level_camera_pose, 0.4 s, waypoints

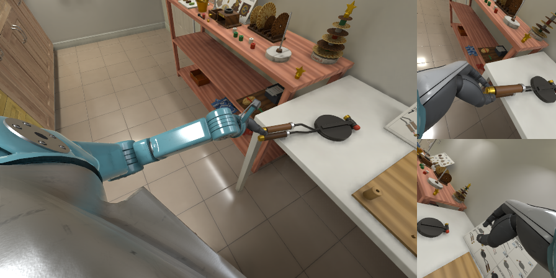R 524 231 205, 21 87 45, 37 -50 79, 12, tips 15 28 124, 15 67 126, 6 44 74. L 184 455 388, 85 53 -3, 21 -39 -90, 7, tips 15 -32 124, 15 -62 125, 6 -45 63. Base. Head 38 52. Camera 521, 0 79 61, 100 0 0
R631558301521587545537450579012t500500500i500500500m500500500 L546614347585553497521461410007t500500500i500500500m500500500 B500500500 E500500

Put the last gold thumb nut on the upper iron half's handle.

Rt500500501i501500500 L547614346578554530522522405000t502482494i503517494
